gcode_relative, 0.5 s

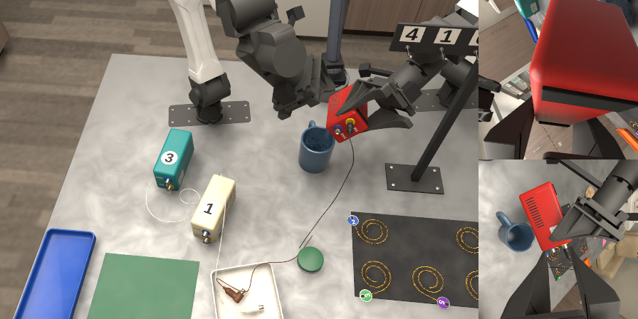R 214 -80 232, 12 68 -72, 18 70 69, 34. L 234 -22 156, 50 -77 -41, 39 62 -68, 50. Camera 785 -270 850, -57 3 -82, 7 100 -1

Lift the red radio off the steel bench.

T1 G91 G1 X13.8 Y35.5 Z-10.4 A-6.9 B5.8 C4.3 S34.1
T2 G91 G1 X-49.5 Y35.3 Z-18.1 A17.0 B-6.0 C-7.0 S39.6
